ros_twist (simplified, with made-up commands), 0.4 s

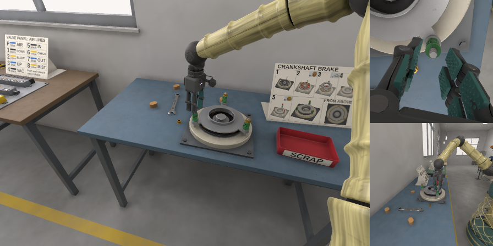R 781 -256 160, 0 0 -100, -62 78 0, 36. Base. Camera 132 -24 608, 75 -22 -62, -28 -96 0

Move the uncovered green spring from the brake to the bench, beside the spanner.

twist: {linear: {x: -0.010, y: -0.005, z: -0.099}, angular: {x: 0.00, y: -0.02, z: -0.11}}
gripper: {position: 0.036}
cmd_vel: {linear: {x: 0.000, y: 0.000}, angular: {z: 0.000}}
